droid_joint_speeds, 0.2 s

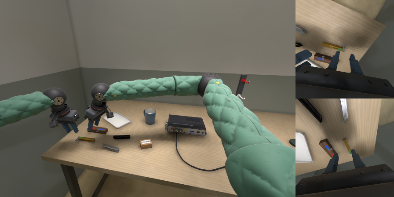R joints 102 43 -99 110 -91 66 -154, 785 -87 901, 26 26 -93, -67 74 2, 40. L joints 92 31 -88 99 85 -81 33, 822 14 885, 18 -14 -97, 57 82 -1, 32. Torso joints 498. Camera 144 -47 1295, 80 -47 -38, -50 -87 0

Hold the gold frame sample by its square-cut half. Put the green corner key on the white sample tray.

[-0.19, 0.01, 0.00, 0.02, -0.21, -0.31, -0.35, 0.63, -0.08, 0.00, -0.03, 0.01, -0.12, 0.13, -0.18, 0.71, -0.005]
